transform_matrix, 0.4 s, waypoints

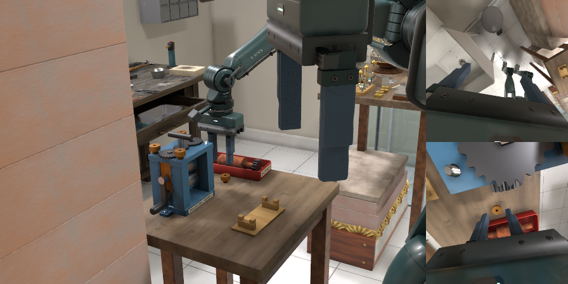R 430 -423 74, 1 0 -100, 76 -65 0, 38. L 455 382 414, 0 0 -100, 0 -100 0, 110. Base. Camera 577 769 561, -10 -93 -35, -99 12 -4
right matrix: 0.648 0.761 0.005 0.430 0.761 -0.648 -0.001 -0.423 0.002 0.005 -1.000 0.074; gripper: 0.038
left matrix: 1.000 0.001 0.000 0.455 0.001 -1.000 0.001 0.382 0.000 -0.001 -1.000 0.414; gripper: 0.110
base: 0.000 0.000 0.000

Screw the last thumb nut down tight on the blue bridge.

right matrix: 0.636 0.772 0.003 0.424 0.772 -0.636 -0.002 -0.427 0.001 0.003 -1.000 0.021
